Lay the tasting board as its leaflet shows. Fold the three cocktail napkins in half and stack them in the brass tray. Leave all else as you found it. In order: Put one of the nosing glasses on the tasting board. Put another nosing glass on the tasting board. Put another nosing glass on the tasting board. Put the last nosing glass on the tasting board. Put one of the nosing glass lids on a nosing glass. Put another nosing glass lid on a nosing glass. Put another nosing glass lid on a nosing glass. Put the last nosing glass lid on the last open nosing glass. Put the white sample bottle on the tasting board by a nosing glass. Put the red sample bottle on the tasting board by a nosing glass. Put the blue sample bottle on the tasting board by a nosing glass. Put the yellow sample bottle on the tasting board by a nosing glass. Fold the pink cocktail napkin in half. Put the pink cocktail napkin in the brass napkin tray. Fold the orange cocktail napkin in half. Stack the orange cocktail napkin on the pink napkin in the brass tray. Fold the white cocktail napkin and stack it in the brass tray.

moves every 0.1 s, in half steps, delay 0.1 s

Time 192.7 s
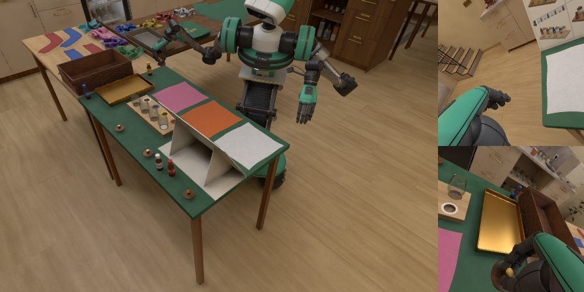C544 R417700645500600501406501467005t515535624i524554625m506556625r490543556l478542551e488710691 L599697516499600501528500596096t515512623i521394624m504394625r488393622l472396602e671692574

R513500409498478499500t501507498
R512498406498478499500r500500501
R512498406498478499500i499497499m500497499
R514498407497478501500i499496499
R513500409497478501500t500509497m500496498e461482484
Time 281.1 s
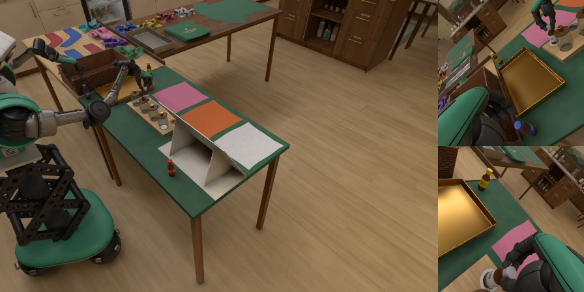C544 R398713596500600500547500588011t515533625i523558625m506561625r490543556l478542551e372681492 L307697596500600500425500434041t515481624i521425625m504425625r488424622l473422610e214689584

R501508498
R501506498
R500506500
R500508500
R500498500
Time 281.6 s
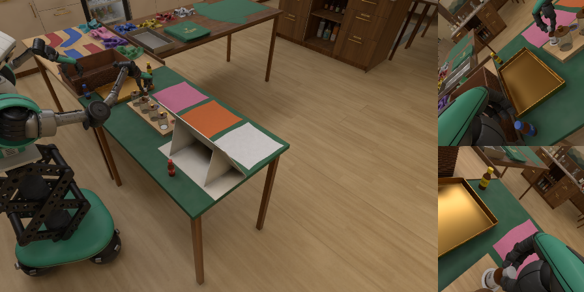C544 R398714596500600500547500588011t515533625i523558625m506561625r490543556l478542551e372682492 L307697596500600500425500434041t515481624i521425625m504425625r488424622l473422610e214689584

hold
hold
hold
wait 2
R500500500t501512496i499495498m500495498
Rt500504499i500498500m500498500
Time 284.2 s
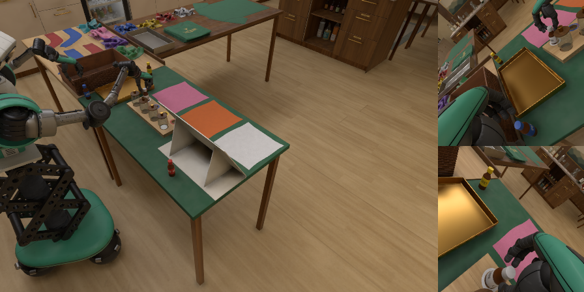C544 R398714596500600500547500588034t514522625i524572625m506571625r490540566l479539559e372681492 L307697596500600500425500434041t515481624i521425625m504425625r488424622l473422610e214689584

R498454499
R499436497
R499426488501502498500
R495438460501506498500
R493460428500512500500
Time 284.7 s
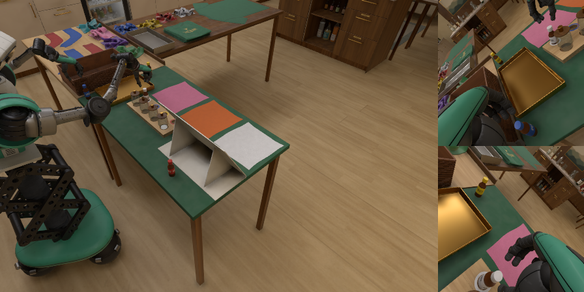C544 R397698593501600501548499588037t514521625i524573625m506573625r490540566l479539560e375677491 L307697597500600500425500434041t515481624i521425625m504425625r488424622l473422610e214689584

R491484404499514502500
R488496396499514502500
R487502394497514501500e531534417
R489500395497514501500
R488500396497514501500
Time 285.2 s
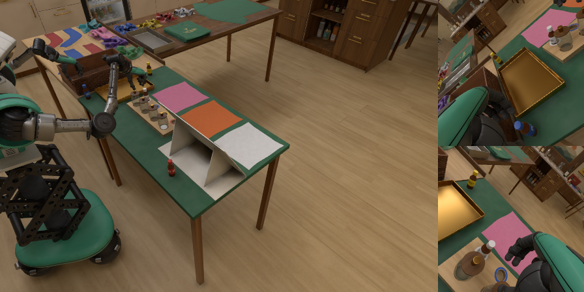C544 R395696570501600501558499581037t514521625i524573625m506573625r490540566l479539560e384687471 L307697596500600500425500434041t515481624i521425625m504425625r488424622l473422610e214689584

R486502396497516501500
R486502396497516501500
R489502395497514501500
R490502395498514504500
R490502395498516504500
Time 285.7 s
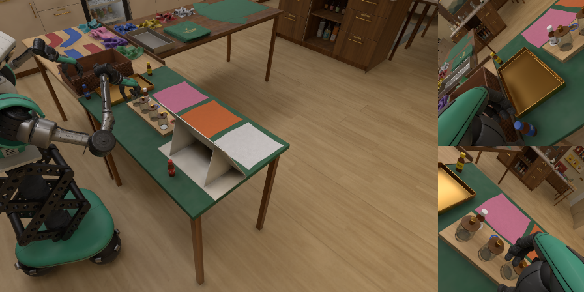C544 R392696544501600501568498573037t514521625i524573625m506573625r490540566l479539560e386692450 L307697596500600500425500434041t515481624i521425625m504425625r488424622l473422610e214689584

R499502395497516501500
R508500395497516501500e497488401
R523502398497516501500
R534502401499516502500
R549504408499516502500
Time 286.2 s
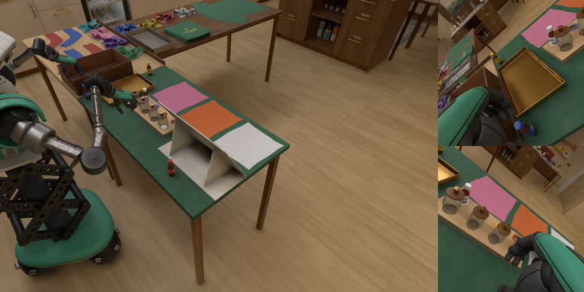C544 R396697515501600501579499562037t514521625i524573625m506573625r490540566l479539560e384689424 L307697596500600500425500434041t515481624i521425625m504425625r488424622l473422610e214689584

R557502414497516501500
R566502419498516499500
R571502421500514500500
R573502422500514500500
R570500423498514499500e469452441
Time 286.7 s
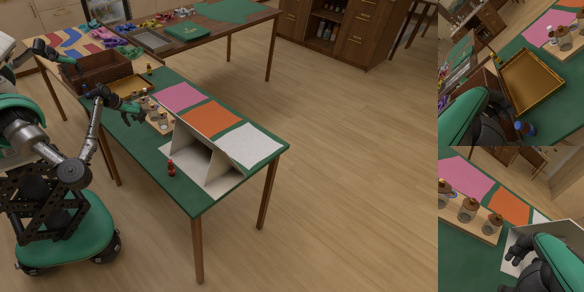C544 R411698497500600501585500552037t514521625i524573625m506573625r490540566l479539560e378676401 L307697596500600500425500434041t515481624i521425625m504425625r488424622l473422610e214689584

R570500425498516499500e470506466
R570504423500516500500
R571506421500516500500
R571504421498516499500
R570504423498516499500
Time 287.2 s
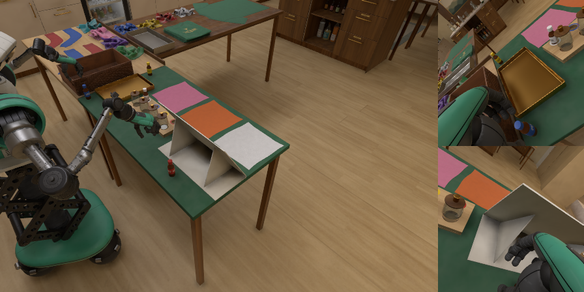C544 R429698478500600501592500540037t514521625i524573625m506573625r490540566l479539560e370682396 L307697597500600500425500434041t515481624i521425625m504425625r488424622l473422610e214690584

R570504423498516499500
R568514433498514499500
R563526444498510499500
R550536462498506499500
R535538477
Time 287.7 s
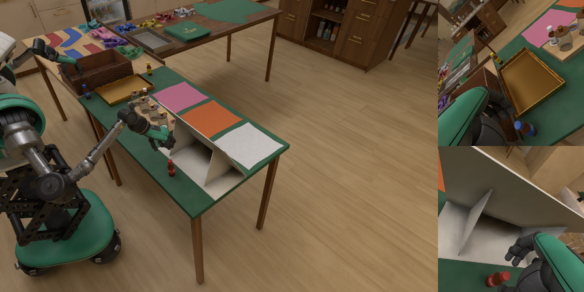C544 R446702461500600500595500530037t514521625i524573625m506573625r490540566l479539560e369685396 L307697596500600500425500434041t515481624i521425625m504425625r488424622l473422610e214690584

R522530491
R513520495
hold
hold
R500500500
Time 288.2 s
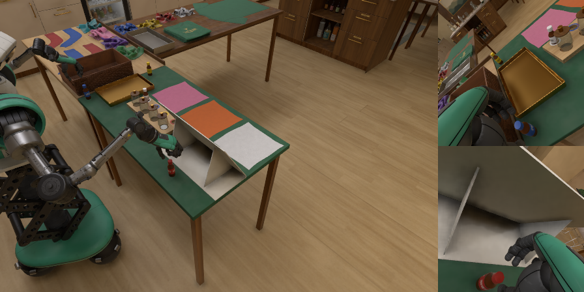C544 R451708459500600500596500529037t514521625i524573625m506573625r490540566l479539560e368686396 L307697596500600500425500434041t515481624i521425625m504425625r488424622l473422610e214690584

hold
hold
R500502500e499494497
R500504500
R497510501
R497516501
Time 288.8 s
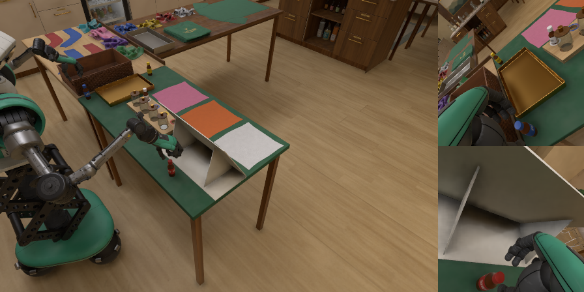C544 R451709459500600500596500529037t514521625i524573625m506573625r490540566l479539560e368686396 L307697596500600500425500434041t515481624i521425625m504425625r488424622l473422610e214689584

R499522502
R499524502
R497524501
R498520499
R500514500500502500500
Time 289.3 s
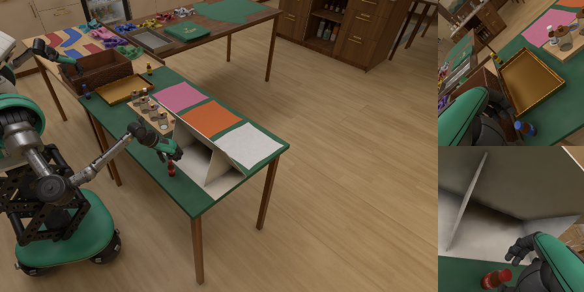C544 R450715459500600500596500529037t514521625i524573625m506573625r490540566l479539560e366688396 L307697596500600500425500434041t515481624i521425625m504425625r488424622l473422610e214689584

R500510500
hold
hold
hold
Rt501507500i500495500m500495500
hold
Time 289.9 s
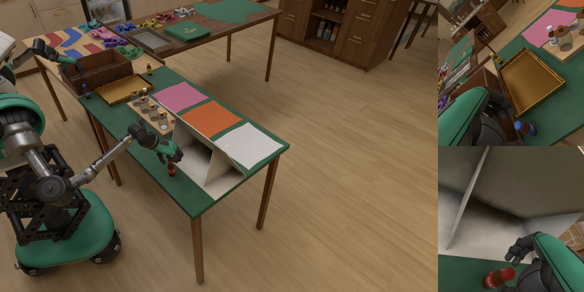C544 R450716459500600500596500528035t515522625i524572625m506572625r490540566l479539560e366689396 L307697596500600500425500434041t515481624i521425625m504425625r488424622l473422610e214689584

Rt500507500i500495500
Rt500506500i500495500m500495500
Rt500505500i500495500
Rt500505500i500495500m500495500
Rt500506500i500495500m500495500
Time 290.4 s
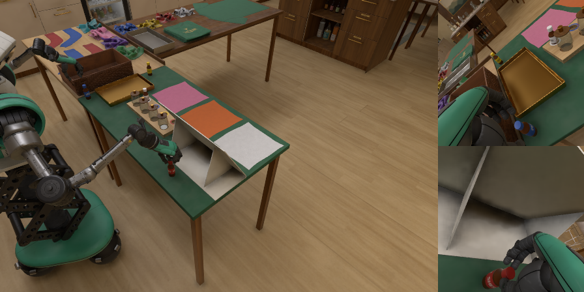C544 R450716459500600500596500529017t515532625i524564625m506564625r490540566l479539560e366689396 L307697596500600500425500434041t515481624i521425625m504425625r488424622l473422610e214689584

Rt500506499i500495500m501495500
Rt500501499i500494500m501500500
Rt500500499i500494500
Rt500507498i500499499m500497498
Rt501513497i499498499m499494498r500500498l500501498
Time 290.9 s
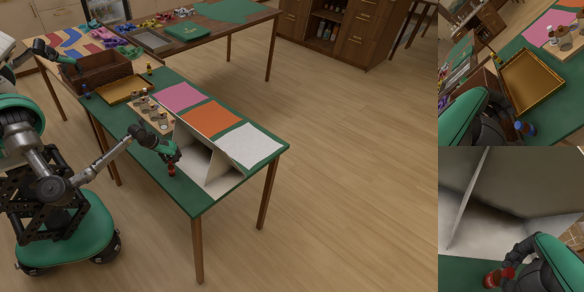C544 R450716459500600500596500529013t515533625i524559626m507563625r490540566l479539559e366689396 L307697596500600500425500434041t515481624i521425625m504425625r488424622l473422610e214689584

Rt501515496i499498498m499494498r500500497l501500497
Ri499496498m499493498l501501497
Rt501511497i499495498r500500497l501501497
Rt501511497r500500497
Rl500500498
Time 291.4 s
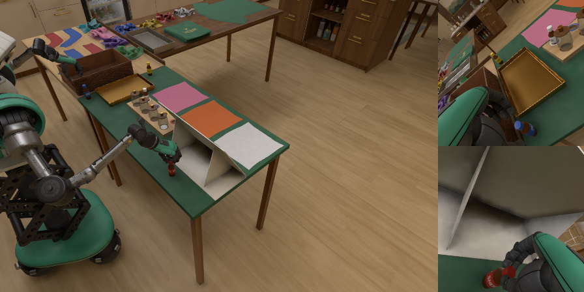C544 R450716459500600500596500529011t515535625i524559625m506563626r490540561l479540555e366689396 L307697596500600500425500434041t515481624i521425625m504425625r488424622l473422610e214689584

Rt501512496r500500497l500500498
Rt501513496m500492497l500500498
R500496500r500501497l500501498
R499490497i499495498l500501498
R497478496i499494498
R494464495t500513496r499501499l500501499
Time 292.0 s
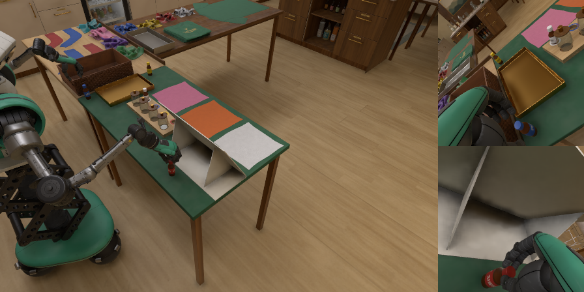C544 R450714459500600500596500529011t515535625i524559625m506563626r490541557l478541552e366688396 L307697596500600500425500434041t515481624i521425625m504425625r488424622l473422610e214689584

R486450502500498500500t500514496
R470444517500496500500t501515495m500491496
R454448536502496501500r500501499
R440462555500494500500t501515495
R434474568500494500500r500501499e513478500
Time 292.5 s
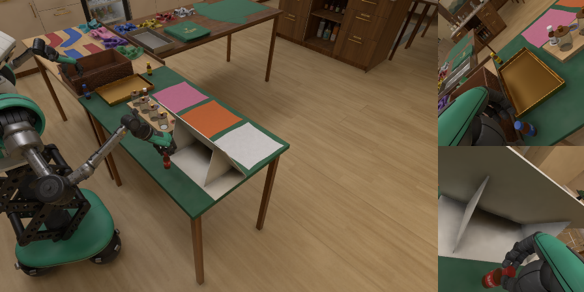C544 R441703465501600500595499531011t515535625i524559625m506563626r490542556l478542551e368686395 L307697596500600500425500434041t515481624i521425625m504425625r488424622l473422610e214689584

R430480573499494502500
R430478573501494503500
R431476573502494501500
R431478573502494501500
R434480568502494501500e533450518
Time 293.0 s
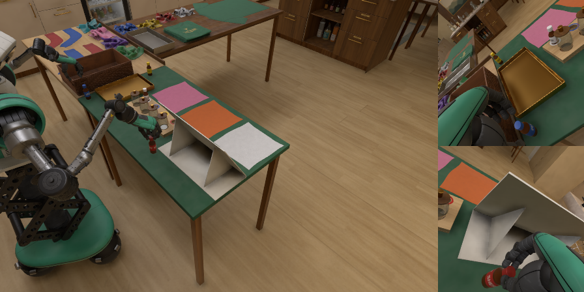C544 R423698483500600500593500536011t515535625i524559625m506563626r490542556l478542551e374676397 L307697596500600500425500434041t515481624i521425625m504425625r488424622l473422610e214689584

R435480566502494501500e534492536
R434480568501494503500e537536562
R431478573501494503500
R429478574500494500500
R430478575500492500500
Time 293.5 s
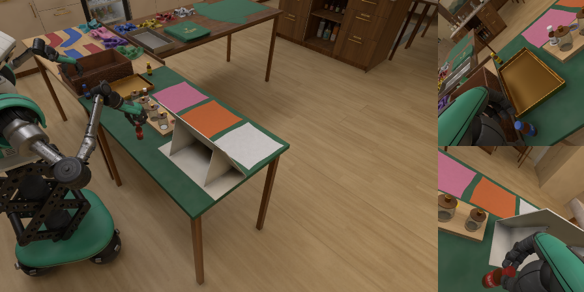C544 R406693500500600500591500540011t515535625i524559625m506563626r490542556l478542551e383682413 L307697596500600500425500434041t515481624i521425625m504425625r488424622l473422610e214689584

R436476578500492500500e537508593
R449476582e540474588
R478474587e537458584
R508472588502502501500e530452581
R541474580502508501500e521458572
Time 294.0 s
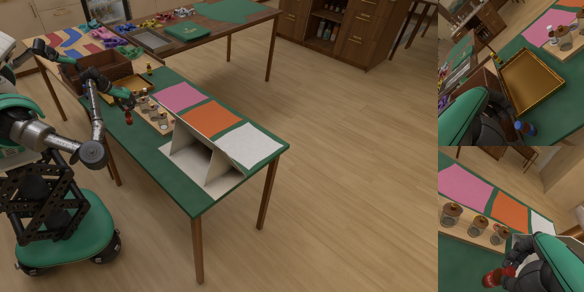C544 R397687521500600500590500543011t515535625i524559625m506563626r490542556l478542551e392677436 L307697596500600500425500434041t515481624i521425625m504425625r488424622l473422610e214689584

R565476571502510501500e513470566
R579480562502510501500
R585484554502510501500
R590490548503510499500
R595492542503508499500
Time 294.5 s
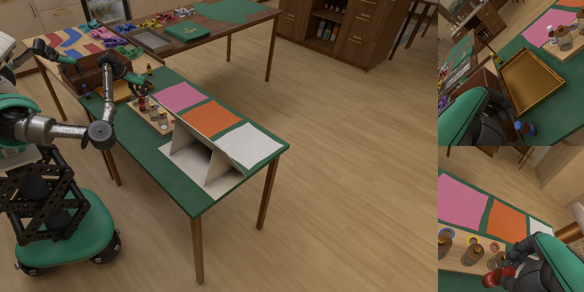C544 R413682536499600499593501535010t515535625i524559625m506563626r490542556l478542551e393671452 L307697596500600500425500434041t515481624i521425625m504425625r488424622l473422610e214689584

R599498534501506498500
R600504528501506498500
R599508525501506498500
R592520522
R564552515504504497500t500515495i498494498m500490496
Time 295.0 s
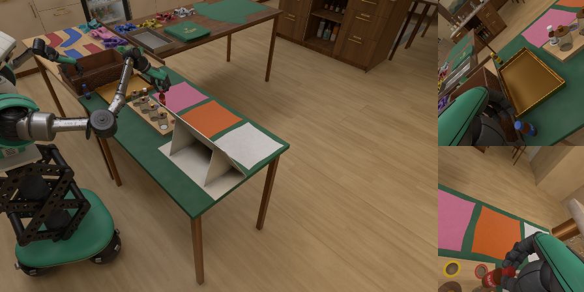C544 R439683546499600499595501530010t515535625i524559625m506563626r490542556l478542551e392667463 L307697596500600500425500434041t515481624i521425625m504425625r488424622l473422610e214689584

R535580506
R513592500
R506586496
R501570498
R499552497500500500500
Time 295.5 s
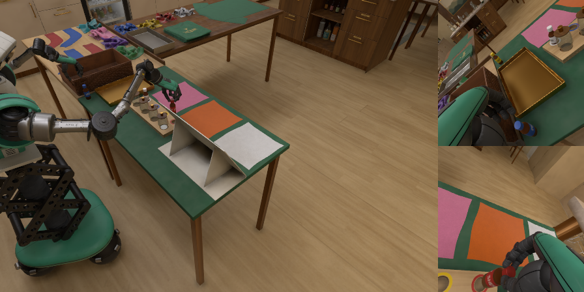C544 R444701547500600500596500529011t515535625i523559625m506563626r490542556l478542551e391676462 L307697596500600500425500434041t515481624i521425625m504425625r488424622l473422610e214690584

R498534499
R501520498
R501508498
hold
hold
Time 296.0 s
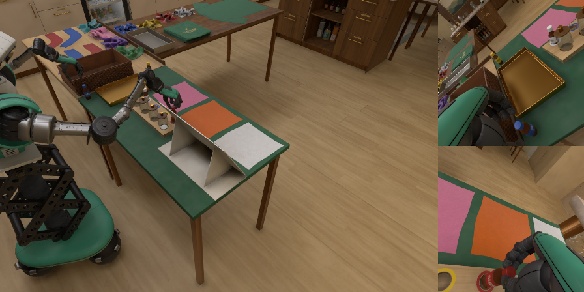C544 R444708547500600500596500529011t515535625i523559625m506563626r490542556l478542551e390678461 L307697596500600500425500434041t515481624i521425625m504425625r488424622l473422610e214689584

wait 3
R499500502
R499502502
R500504500
R501506498
R500508500
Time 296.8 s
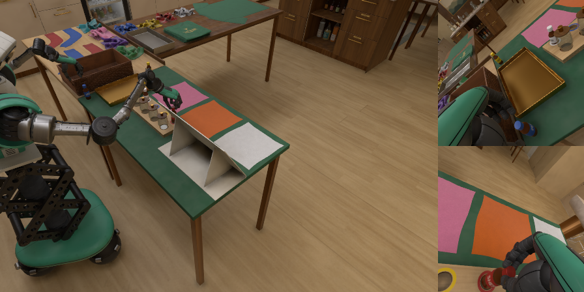C544 R444709547500600500596500529011t515535625i523559625m506563626r490542556l478542551e390678461 L307697596500600500425500434041t515481624i521425625m504425625r488424622l473422610e214689584

R500508500
R498508499
R498508499t499514495m500489495
R500508500
R500508500
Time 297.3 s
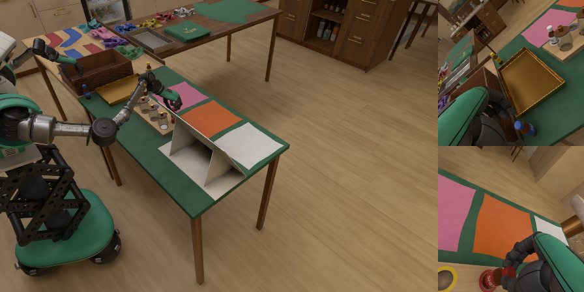C544 R444712547500600500596500529011t514534625i523558625m507563625r490542556l478542551e390680461 L307697596500600500425500434041t515481624i521425625m504425625r488424622l473422610e214689584

R500508500t500515495i499496499m499490496
R500508500
R500508500
R498508499
R498508499
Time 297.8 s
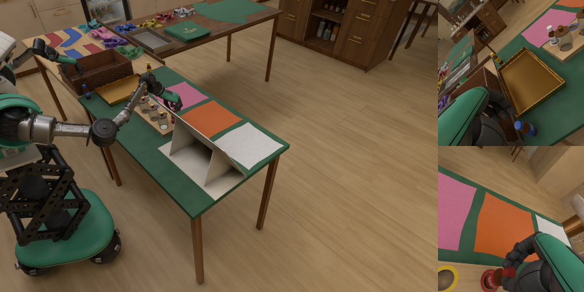C544 R444714547500600500596500529011t514534625i523558625m506563625r490542556l478542551e389680461 L307697596500600500425500434041t515481624i521425625m504425625r488424622l473422610e214689584

R500498500
R501498498
hold
hold
hold
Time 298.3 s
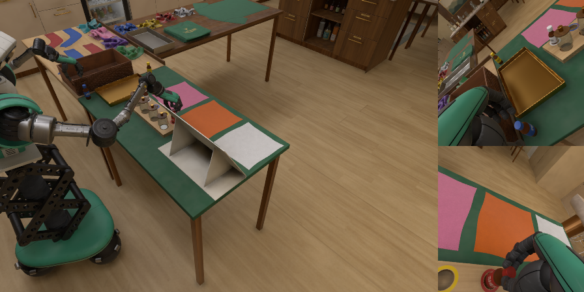C544 R444713547500600500596500529011t514534625i523558625m506563625r490542556l478542551e389680461 L307697596500600500425500434041t515481624i521425625m504425625r488424622l473422610e214689584

hold
Rt501513496m500491496
Rt500505499i500498500m500496499
Rt500499500i500501500m500501500
Rt500499500
Rt500499500i500502500m500502500
Rt500498500i500503500m500502500
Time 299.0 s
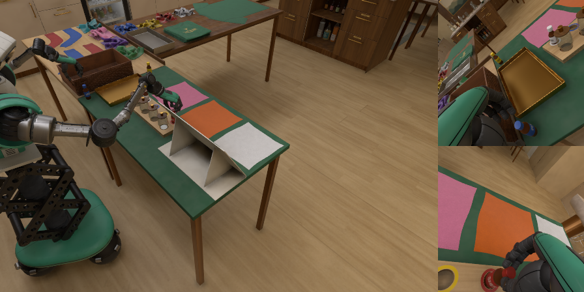C544 R444713547500600500596500529015t514532625i523560625m506564626r490542556l478542551e389680461 L307697596500600500425500434041t515481624i521425625m504425625r488424622l473422610e214689584

Rt500495500i500505500m500505500r500500501
Rt501491499i500509500m500508500r500498503l500500503
Rt501493499m500505499r500498506l501498505
Rm500501500r500499504l501497504
Rt500499500l501498504
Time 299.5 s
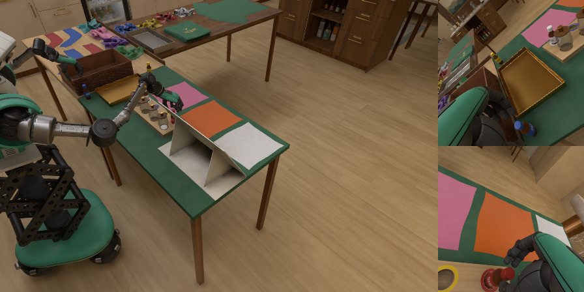C544 R444714547500600500596500529031t515524624i524569625m506571625r490540560l479541555e389680461 L307697596500600500425500434041t515481624i521425625m504425625r488424622l473422610e214689584

Rr500500502l500499504
Rl500500503
Rr500500502
Rr500500502
Rr500500502
R500494500r500500502
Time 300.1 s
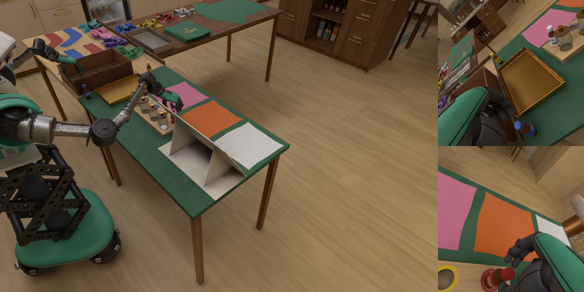C544 R444714547500600500596500529031t515524624i524569625m506570626r490540564l478539559e389680461 L307697596500600500425500434041t515481624i521425625m504425625r488424622l473422610e214689584

R500486500
R500472500
R500458500
R498440499
R492428498
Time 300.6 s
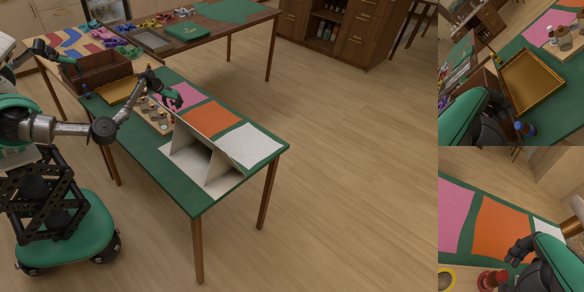C544 R444705547500600500596500529031t515524624i524569625m506570626r490541566l479539559e390677461 L307697596500600500425500434041t515481624i521425625m504425625r488424622l473422610e214689584

R466436488498498499500
R436456476498494499500
R417480465500492500500e506510445
R410492461500492500500e504512442
R410496457499492502500
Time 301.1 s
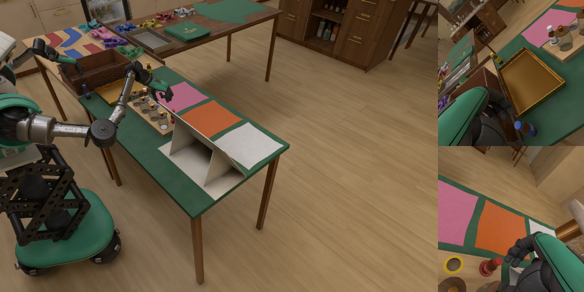C544 R426695540502600500594498534031t515524624i524569625m506570626r490541566l479539559e392677452 L307697596500600500425500434041t515481624i521425625m504425625r488424622l473422610e214689584

R411498455499490502500
R417498447499486502500
R422500436499482502500
R429500426498480504500
R435500422498478504500e488486405
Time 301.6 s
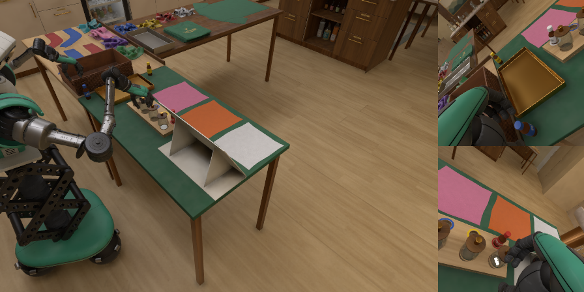C544 R408695526501600501589499545031t515524624i524569625m506570626r490541566l479539559e391680435 L307697597500600500425500434041t515481624i521425625m504425625r488424622l473422610e214689584

R444500418499478502500e482472394
R453502413499478502500
R467504411499480502500
R479502414499480502500
R489502426499484502500
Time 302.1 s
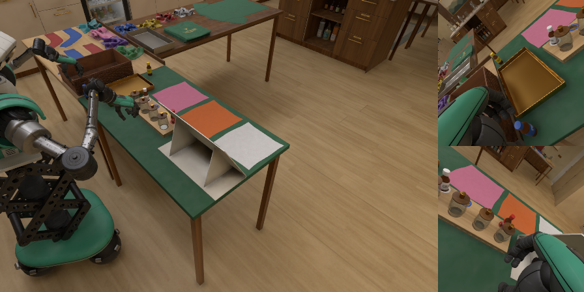C544 R398696502501600500578499562031t515524624i524569625m506570626r490541566l479539559e383668406 L307697596500600500425500434041t515481624i521425625m504425625r488424622l473422610e214690584

R494502439499488502500
R498502459499492502500
R499500475500494500500
R499500488
hold
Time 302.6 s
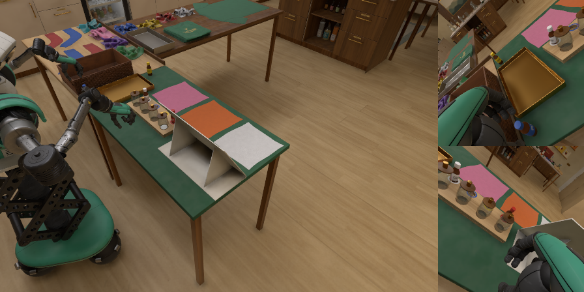C544 R397697494501600500575499566031t515524624i524569625m506570626r490541566l479539559e373653393 L307697596500600500425500434041t515481624i521425625m504425625r488424622l473422610e214690584

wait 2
R500500500 Li500499500
Lt500506501i501493502m500497501r500504499
Lt500516502i501483502m500487502r501520489l502511498
Lt500525499i502475499m501477501r502534469l505529486
Lt500524497i502477497m502474499r502530452l506538465
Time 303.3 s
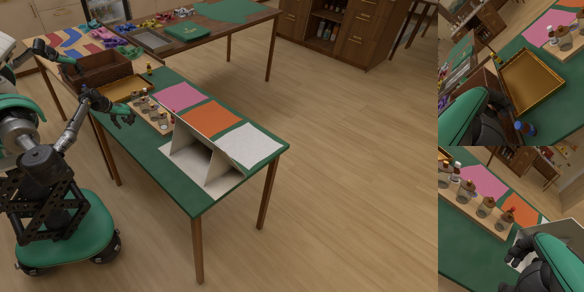C544 R397697494501600500575500566031t515524624i524569625m506570626r490541566l479539559e373653392 L307697596500600500425500434070t515496626i522408627m504413627r488445609l475436606e214690584

Lm502481498r502515459l503526455
Lr501502476l501509468
Ll501500484
Lr500500497l501499495
Ll501500498
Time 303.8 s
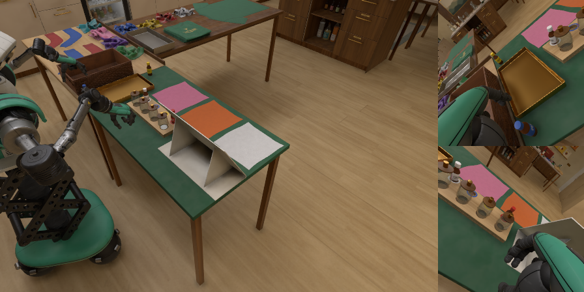C544 R397697494501600500575500566031t515524624i524569625m506570626r490541566l479539559e373653392 L307697596500600500425500434096t515512623i524394624m506394625r490460567l479461561e214690584

Lr500500499l500500498
Ll500500499
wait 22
L499500502t500492502i500502501m500503500
L500500504500502500500t500487501i500508501m500508500
L501502507500506500500t500484501i500511501m500512500
L502504510500508500500t500488500i500512500m500512500
L502506514500510500500t500488500i500511500m500512500
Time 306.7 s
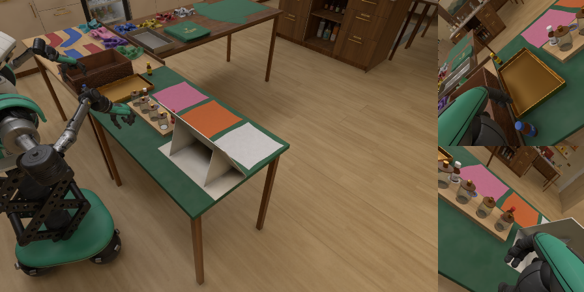C544 R397697494501600500575500566031t515524624i524569625m506570626r490541566l479539559e373653392 L307697597500600500423500436079t515497624i523404626m506403625r490460566l479461560e213690583

L502506519500510500500t500487500i500512500m500512500
L503508521500512500500t500487500i500512500m500512500
L505510522500514500500t500491500i500511500m500512500
L505512522500516500500t500498500i500510500m500511500
L503512521501516498500t500499500i500505500m500505500
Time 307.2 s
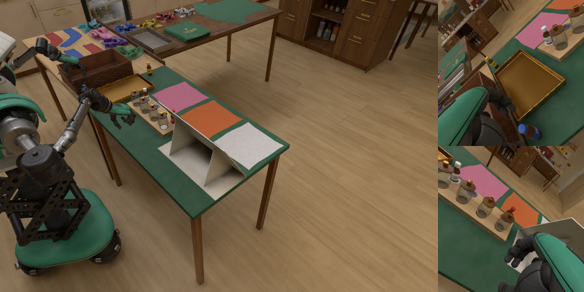C544 R397697494501600500575500566031t515524624i524569625m506570626r490541566l479539559e373653392 L308700603500600500416500445042t515481624i523423626m506424625r490460566l479461560e213691582

L502516519500514500500t500501500i500501500m501500500
L501518516500512500500t501490498i500504499m500504499r500500499l500500499
L503520512500508500500t500499500i500502500m500502500r499500500l501500500
L502522510500504500500t501493499i500505499m500504499r500500499l500500499
L501524507500502500500t500503501i500499501m500499501r500500501l500500501
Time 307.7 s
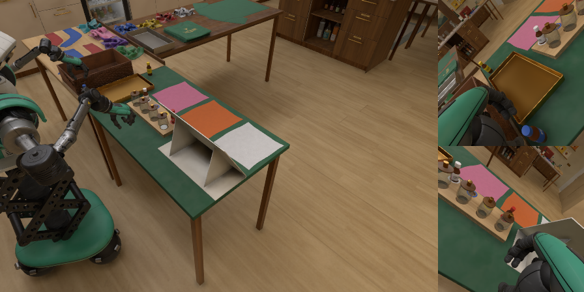C544 R397697494501600500575500566031t515524624i524569625m506570626r490541566l479539559e373653392 L308704607500600500412500453034t515477624i523428625m506428625r490460566l479461559e212693581

L500522504500502500500i500499500
L498516504
L499512502500502500500
L499508502
L500506500
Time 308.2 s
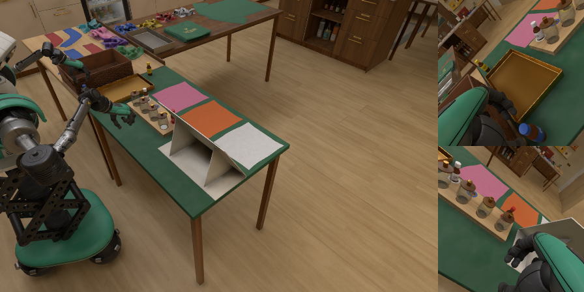C544 R397697494501600500575500566031t515524624i524569625m506570626r490541566l479539559e373653392 L308709608500600500411500454037t515479624i523427625m506427626r490460567l479461560e211695579

hold
hold
hold
L500502500
L502506501
L502512501501502498500
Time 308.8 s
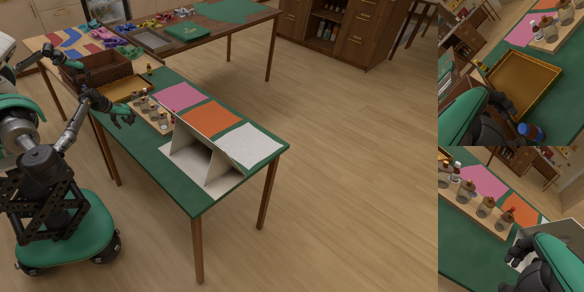C544 R397697494501600500575500566031t515524624i524569625m506570626r490541566l479539559e373653392 L308710608500600500411500454037t515479624i523427625m506427626r490460567l479461560e211695579

L502516501
L500520500
L501524498
L501524498
L500520500
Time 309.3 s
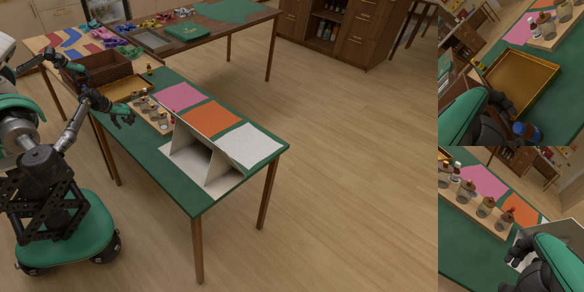C544 R397697494501600500575500566031t515524624i524569625m506570626r490541566l479539559e373653392 L309716608501600500411500455037t515479624i523427625m506427626r490460567l479461560e210697576

L500514500
L500510500
hold
hold
hold
